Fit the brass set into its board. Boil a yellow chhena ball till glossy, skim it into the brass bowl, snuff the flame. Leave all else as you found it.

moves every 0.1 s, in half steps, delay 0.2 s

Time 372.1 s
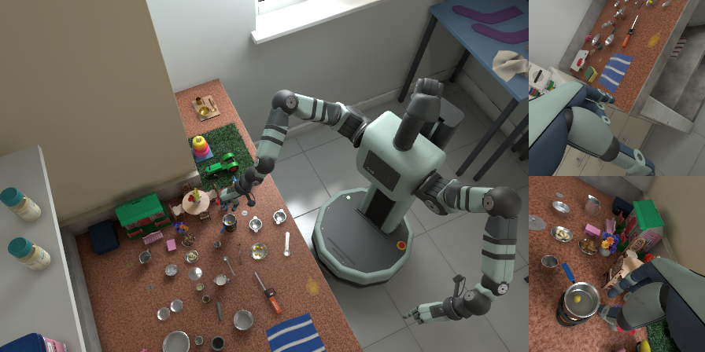C560 R460860421498597474400500508006t513526604i513552605m505537562r492534555e513781485 L617841318500600500600500510061t512510603i513411604m505463562r492466555e656756374

hold
hold
hold
hold
hold
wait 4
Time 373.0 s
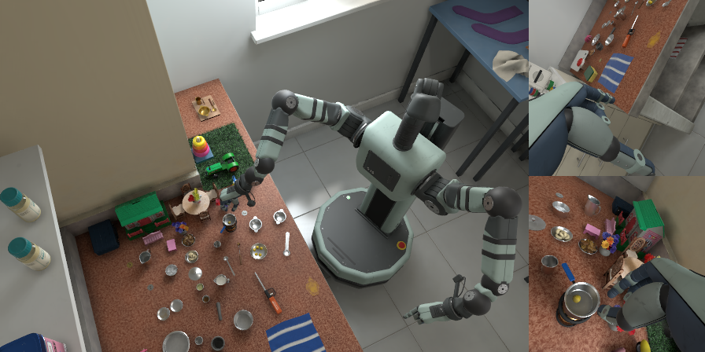C560 R460860421498597474400500508006t513526604i513552605m505537562r492534555e513781485 L617841318500600500600500510061t512510603i513411604m505463562r492466555e656756374

hold
hold
hold
hold
hold
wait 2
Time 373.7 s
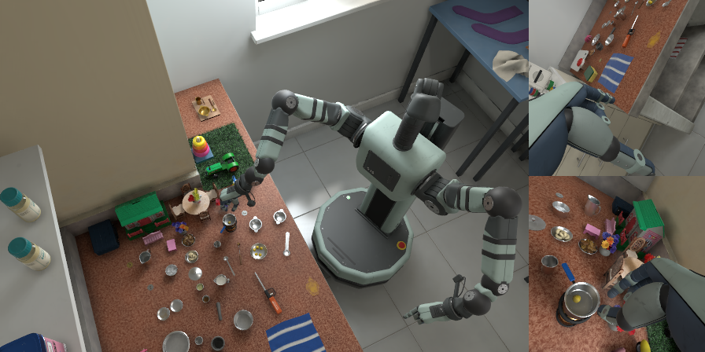C560 R460860421498597474400500508006t513526604i513552605m505537562r492534555e513781485 L617841318500600500600500510061t512510603i513411604m505463562r492466555e656756374

hold
hold
hold
hold
hold
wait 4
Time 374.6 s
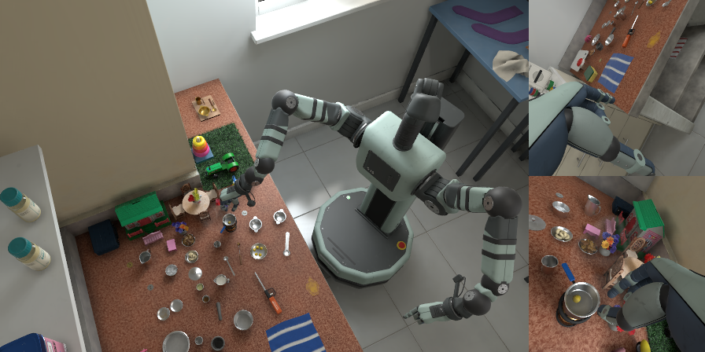C560 R460860421498597474400500508006t513526604i513552605m505537562r492534555e513781485 L617841318500600500600500510061t512510603i513411604m505463562r492466555e656756374

hold
hold
hold
hold
hold
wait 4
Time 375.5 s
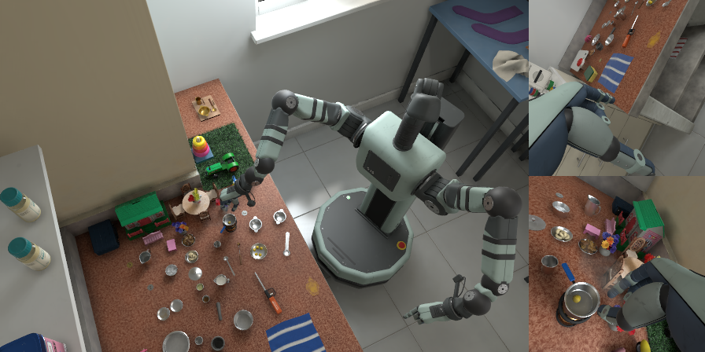C560 R460860421498597474400500508006t513526604i513552605m505537562r492534555e513781485 L617841318500600500600500510061t512510603i513411604m505463562r492466555e656756374

hold
hold
hold
hold
hold
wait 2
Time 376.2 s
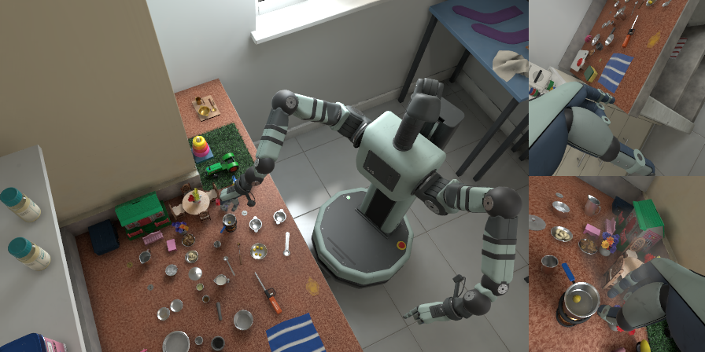C560 R460860421498597474400500508006t513526604i513552605m505537562r492534555e513781485 L617841318500600500600500510061t512510603i513411604m505463562r492466555e656756374

hold
hold
hold
hold
hold
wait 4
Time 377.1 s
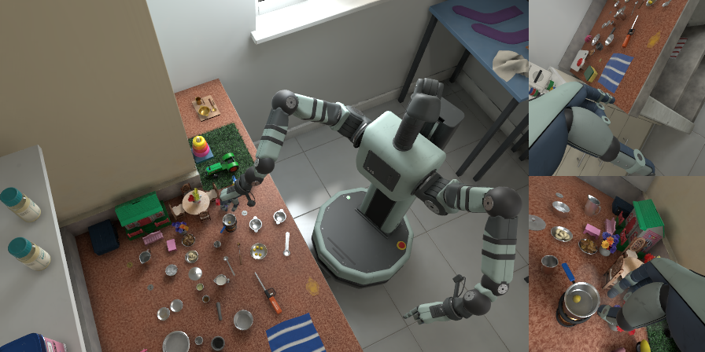C560 R460860421498597474400500508006t513526604i513552605m505537562r492534555e513781485 L617841318500600500600500510061t512510603i513411604m505463562r492466555e656756374

hold
hold
hold
hold
hold
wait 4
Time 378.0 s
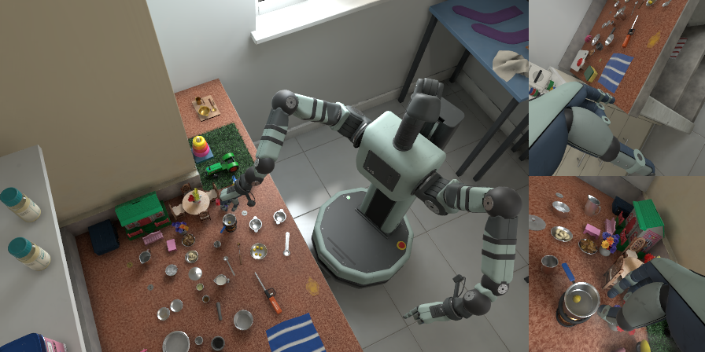C560 R460860421498597474400500508006t513526604i513552605m505537562r492534555e513781485 L617841318500600500600500510061t512510603i513411604m505463562r492466555e656756374

hold
hold
hold
hold
hold
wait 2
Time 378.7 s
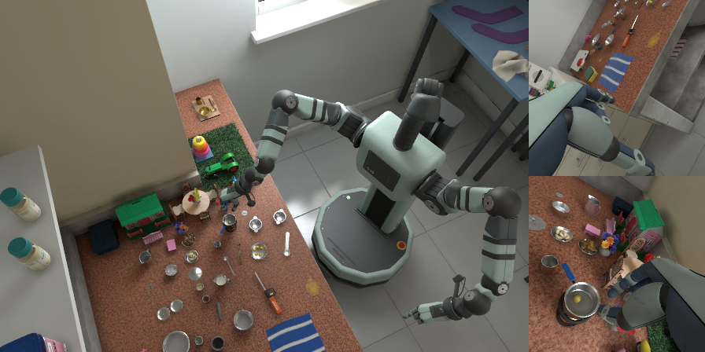C560 R460860421498597474400500508006t513526604i513552605m505537562r492534555e513781485 L617841318500600500600500510061t512510603i513411604m505463562r492466555e656756374

hold
hold
hold
hold
hold
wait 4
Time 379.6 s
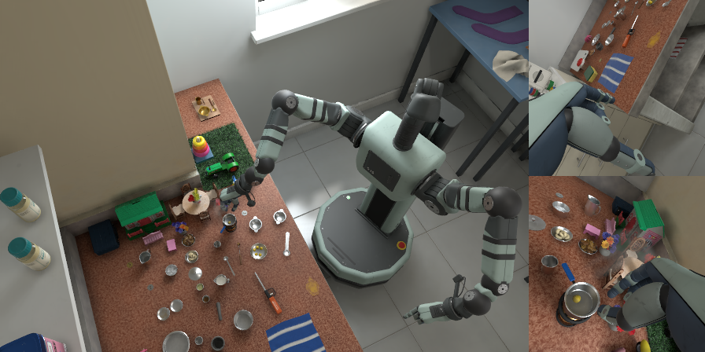C560 R460860421498597474400500508006t513526604i513552605m505537562r492534555e513781485 L617841318500600500600500510061t512510603i513411604m505463562r492466555e656756374

hold
hold
hold
hold
hold
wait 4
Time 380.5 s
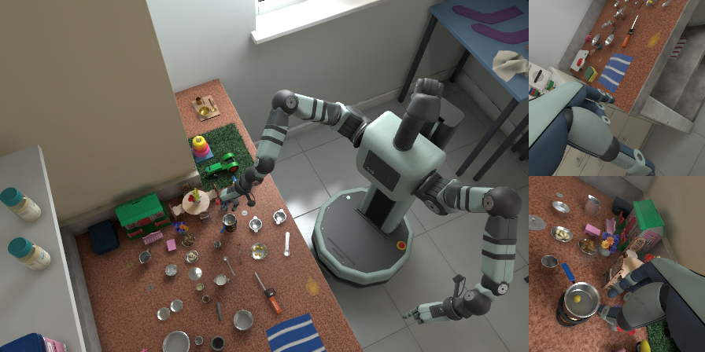C560 R460860421498597474400500508006t513526604i513552605m505537562r492534555e513781485 L617841318500600500600500510061t512510603i513411604m505463562r492466555e656756374

hold
hold
hold
hold
hold
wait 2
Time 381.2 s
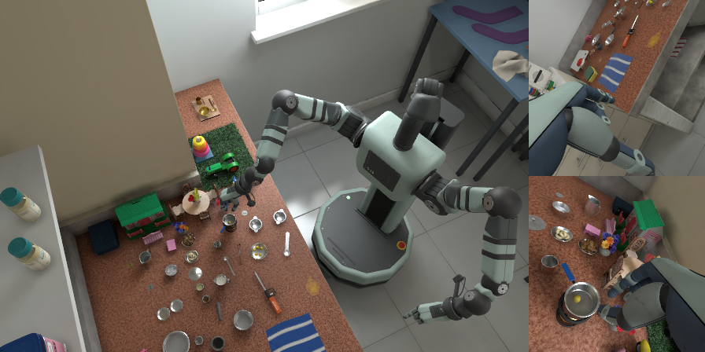C560 R460860421498597474400500508006t513526604i513552605m505537562r492534555e513781485 L617841318500600500600500510061t512510603i513411604m505463562r492466555e656756374

hold
hold
hold
hold
hold
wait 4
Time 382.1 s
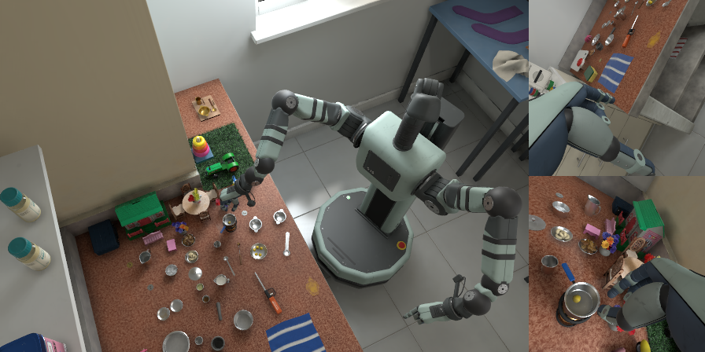C560 R460860421498597474400500508006t513526604i513552605m505537562r492534555e513781485 L617841318500600500600500510061t512510603i513411604m505463562r492466555e656756374

hold
hold
hold
hold
hold
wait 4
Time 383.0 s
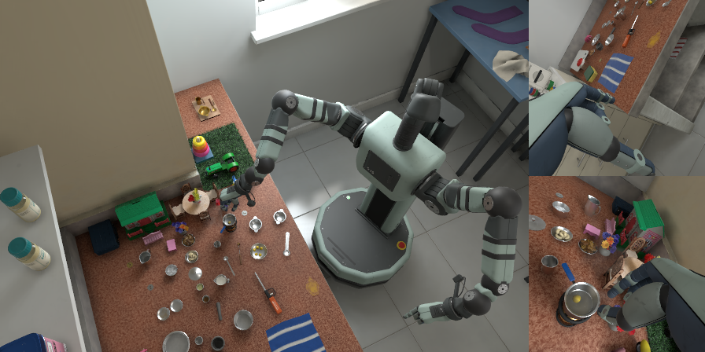C560 R460860421498597474400500508006t513526604i513552605m505537562r492534555e513781485 L617841318500600500600500510061t512510603i513411604m505463562r492466555e656756374

hold
hold
hold
hold
hold
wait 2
